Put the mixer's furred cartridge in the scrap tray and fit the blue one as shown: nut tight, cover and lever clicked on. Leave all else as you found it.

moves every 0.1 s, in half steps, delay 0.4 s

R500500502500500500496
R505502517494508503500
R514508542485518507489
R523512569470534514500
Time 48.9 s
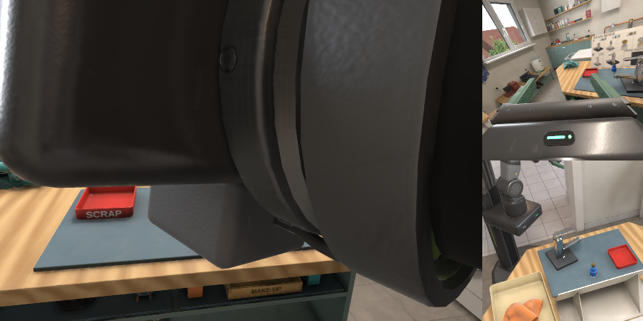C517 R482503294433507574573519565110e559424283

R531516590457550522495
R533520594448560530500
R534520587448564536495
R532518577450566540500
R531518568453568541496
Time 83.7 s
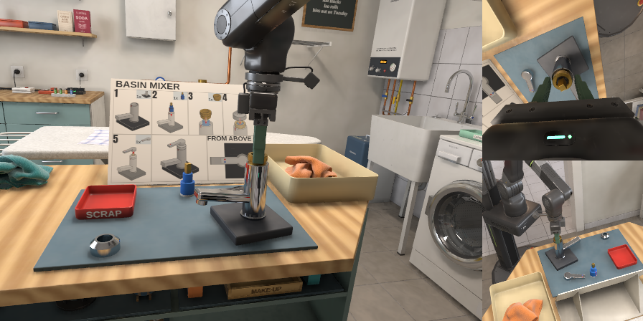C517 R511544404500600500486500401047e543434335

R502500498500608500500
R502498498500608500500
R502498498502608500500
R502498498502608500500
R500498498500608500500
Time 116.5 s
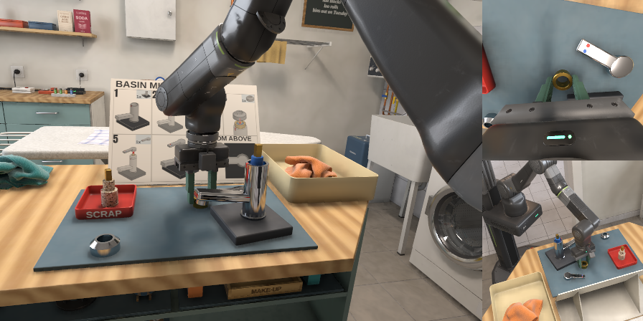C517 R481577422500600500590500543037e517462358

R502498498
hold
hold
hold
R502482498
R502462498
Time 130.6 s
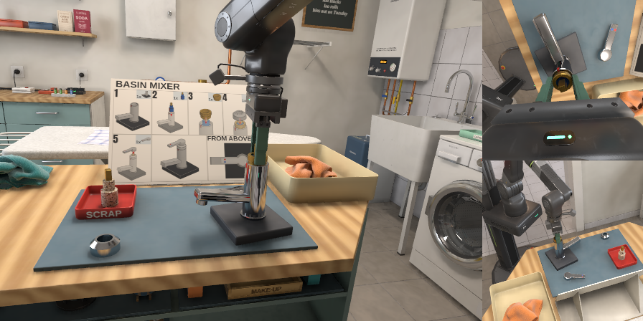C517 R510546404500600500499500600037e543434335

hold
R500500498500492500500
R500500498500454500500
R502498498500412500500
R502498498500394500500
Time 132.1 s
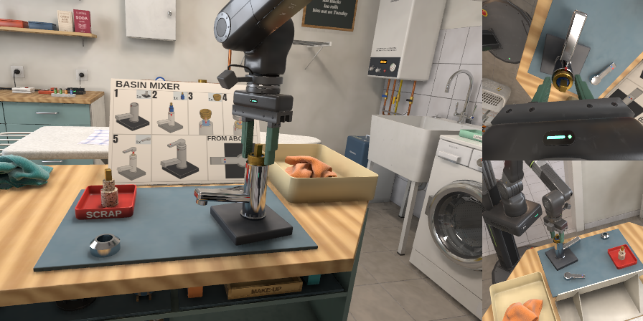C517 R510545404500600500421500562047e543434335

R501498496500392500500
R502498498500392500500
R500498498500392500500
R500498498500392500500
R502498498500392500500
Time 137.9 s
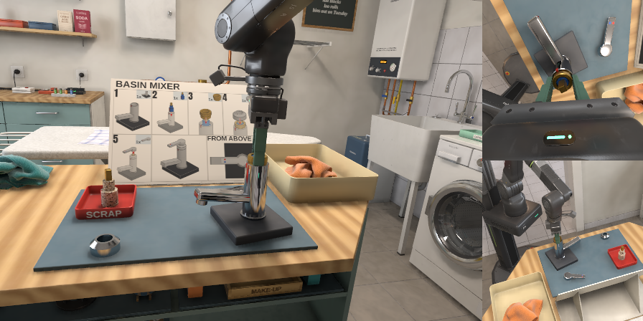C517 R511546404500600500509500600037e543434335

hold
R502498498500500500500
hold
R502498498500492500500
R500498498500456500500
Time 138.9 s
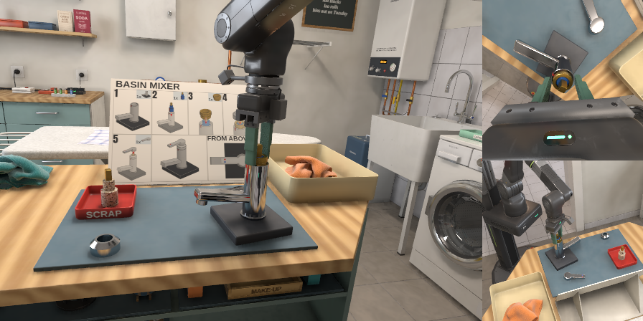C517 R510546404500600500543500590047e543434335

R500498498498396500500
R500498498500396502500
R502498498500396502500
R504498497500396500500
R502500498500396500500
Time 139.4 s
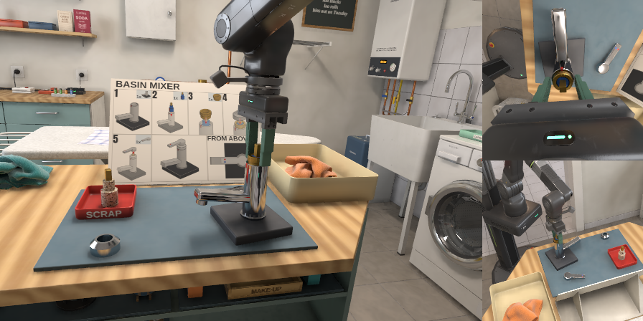C517 R511546404500600499448501586047e543434335

R500500498500396500500
R500498498500396500500
R502498498500404500500
R502498498500442500500
R502498498500480500500
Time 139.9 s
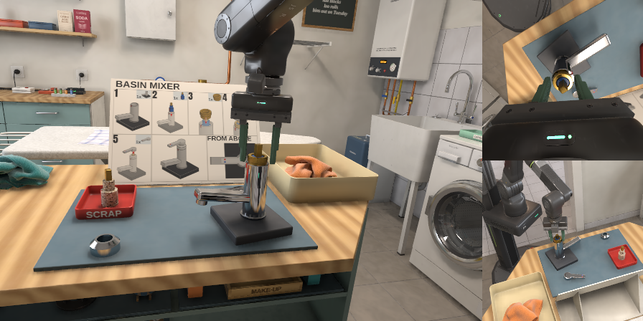C517 R511546404500600500400500503047e543434335

hold
R502498498500500500460
R502498498500500500460
R502498498500502500460
R502498498500502500461
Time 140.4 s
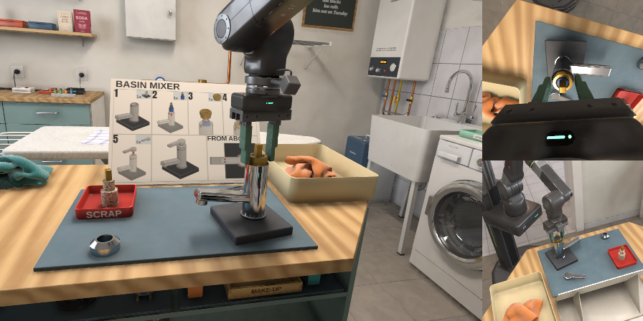C517 R511546404500600500414500448047e543434335

R502498498500506500500
R502498498500532500500
R502498498500560500500
R502498498502572500500
R502498498502576500500
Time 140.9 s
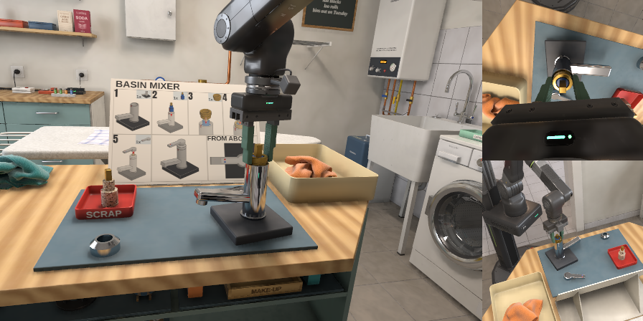C517 R511546404500600500414500449038e543434335

R502498498500576500500
R502498498500570500500
R502498498500544500500
hold
hold
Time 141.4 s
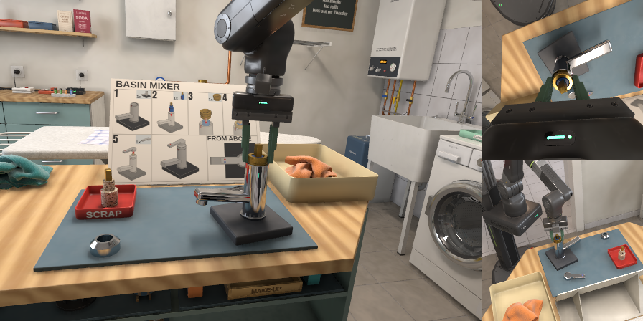C517 R510546404500600500400500507038e543434335

hold
R502498498500526500500
R502498498500554500500
R502498498500564498500
R502498498500564498500
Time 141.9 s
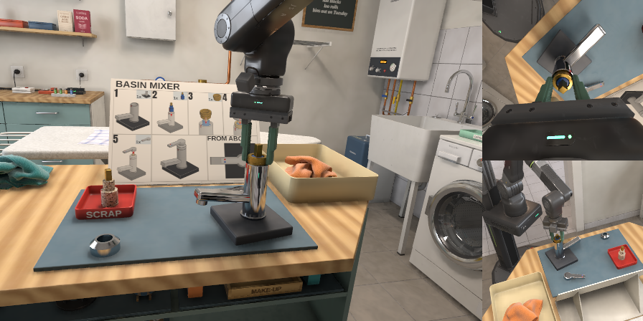C517 R510546404500600500406500533038e543434335

R502498498500564498500
R502498498500564498500
R502498498500564498500
R502498498500564500500
R502498498500566500500
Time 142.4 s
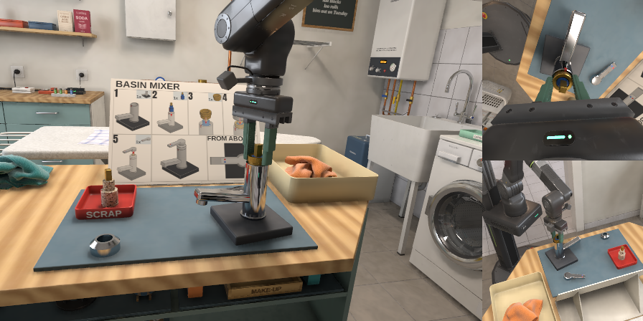C517 R510546404500600500434500575038e543434335

R502498498500566500500
R502498498500564500500
R502498498500562500500
R502498498500542500500
R500498498500518500500
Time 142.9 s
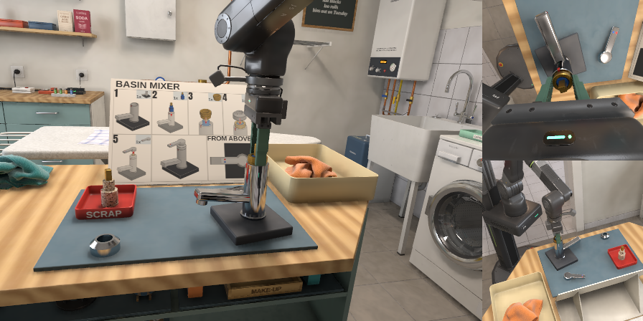C517 R510546404500600500489500599037e543434335

hold
hold
R500498498500502500519
hold
hold
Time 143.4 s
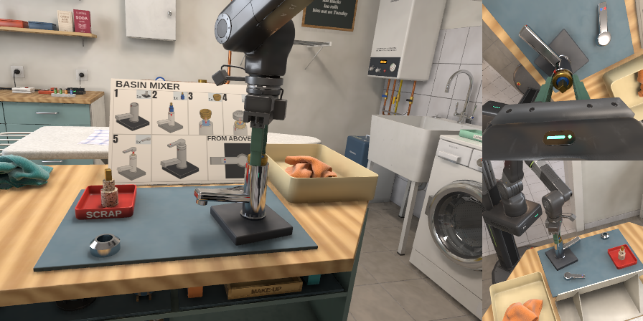C517 R511546404500600500523500597038e543434335

hold
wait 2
R502496498
R502476498
R499454496500500502500
R484442491504498511500
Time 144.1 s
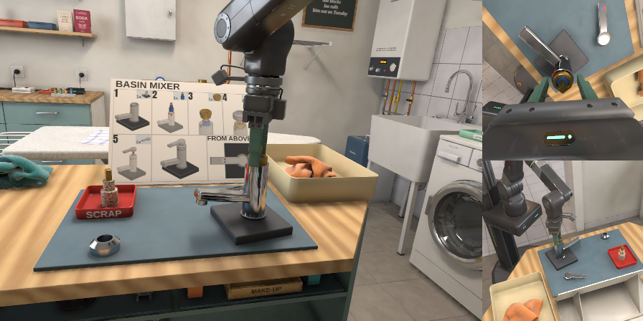C517 R510546404500600500524500597057e543434335

R465444484508494521504
R438480471505488528500
R420520460500484533506
R413544457496486533500
R415554458496490535508
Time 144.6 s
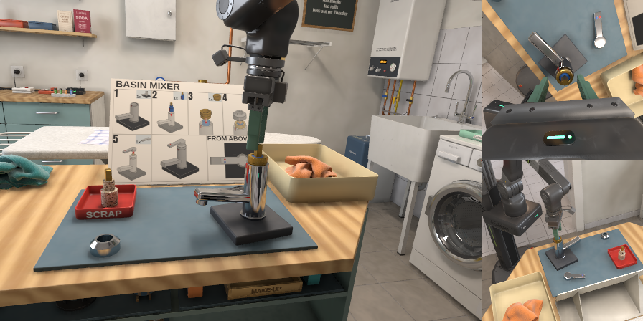C517 R508536403494600502523500597057e546432331

R417558458498494535500
R417558458500498535503
R418558460502500532500
R420556462503502528500
R420554460506502523500
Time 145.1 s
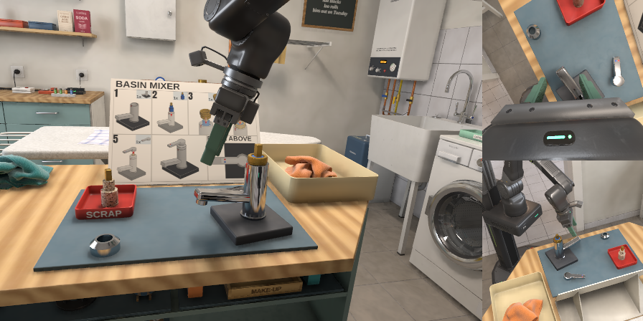C517 R486544392464593499511505599065e544432329

R419552458508502519500
R417546458507502515500
R420538460506500513500
R435524465506498509500
R455512476505498505500
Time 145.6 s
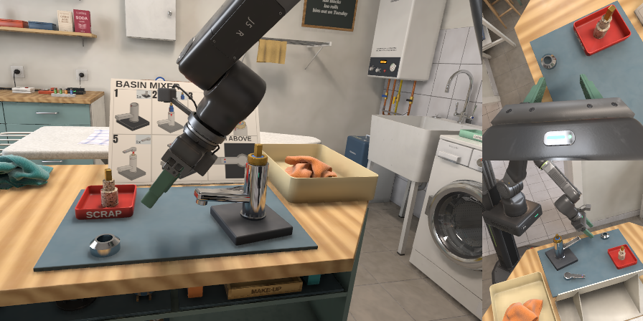C517 R463560381442581502510505599068e533437333

R477504486503498504500
R493500495
hold
hold
R502514500
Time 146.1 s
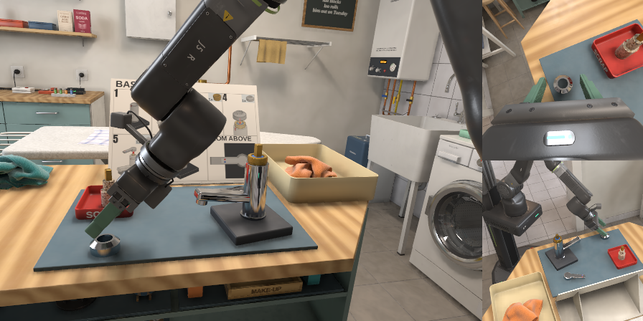C517 R445567373435576506509500600068e521444333

R500528500
R500534500
R502532500
R502530500
R502522500
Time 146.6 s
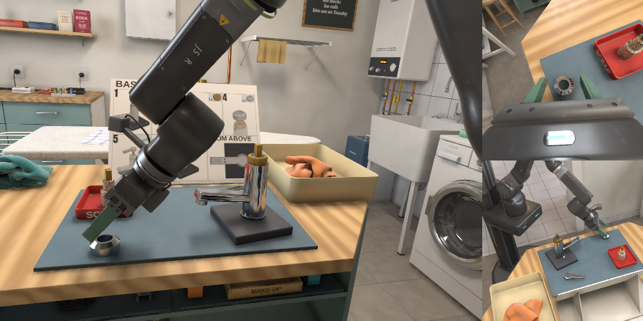C517 R445569373435576505509500600068e520445334

R502512498
R502502498
hold
R502498500500500500460
R502498500500500500460
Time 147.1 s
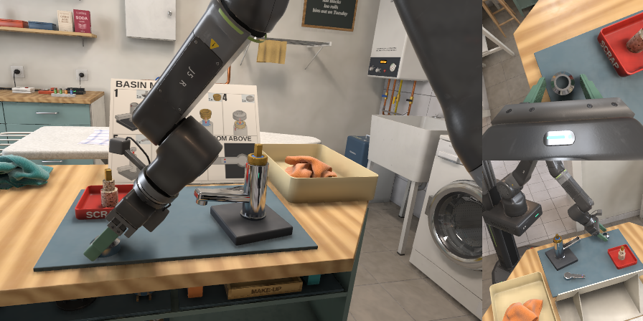C517 R444577373435576506509500600068e515450338

R500498498500500500460
R500498498500500500460
R502500500500500502490
R502500500500500502490
R502498500500500500490
hold
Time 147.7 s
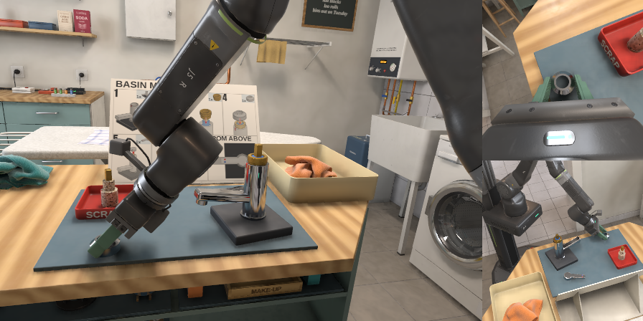C517 R444578373435576506509501600045e515450338

hold
hold
hold
R504482499
R509462503500502500500
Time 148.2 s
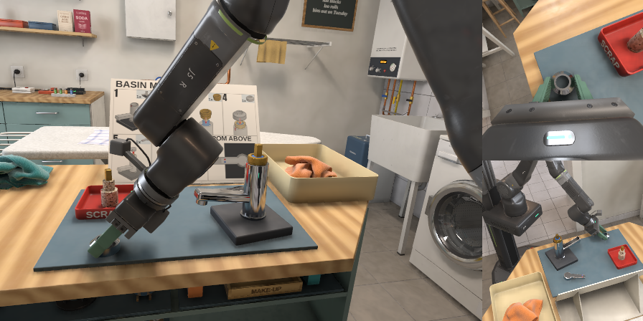C517 R444578373434575506509501600045e515450339

R531444513500506500500
R553436523502510500500
R569432532502514500500
R574434535500518500500
R576436537500520500500
R578438537500520500500
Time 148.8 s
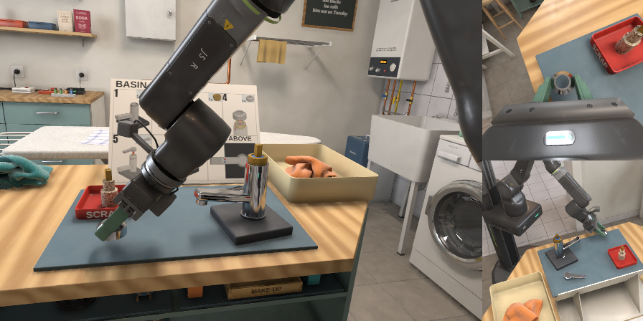C517 R449568375435575508512500599045e520445336

R580438536500522500500
R580440538500524498500
R582442538500524498500
R582444538500522500500
R584446540500520500500
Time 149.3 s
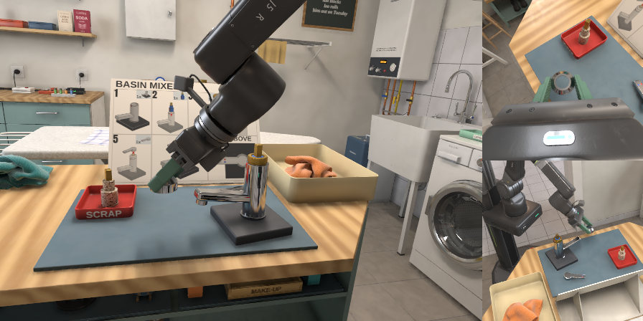C517 R469551385437575519529500596045e539433328

R585450542502520500500
R584456540500518500500
R582466538500516500500
R565490531500512498500
R540512519500506498500
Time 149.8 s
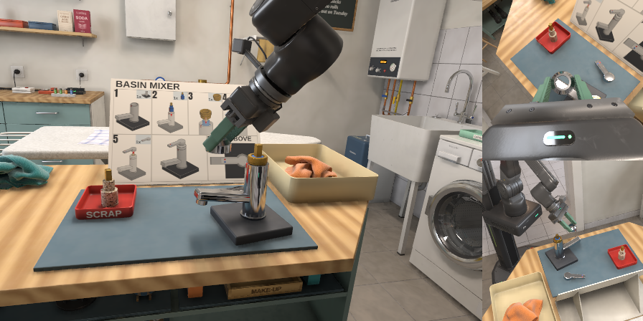C517 R492535396442575531548501588045e555426319

R518514509
R506506501502502500500
hold
hold
hold
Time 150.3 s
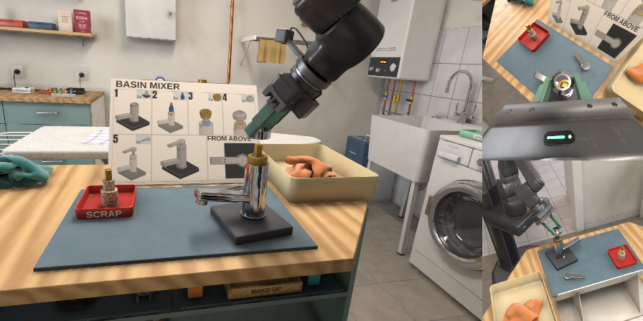C517 R509531405446575537557501582045e562425316

hold
hold
R498498498
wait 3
R500512500
R500524500
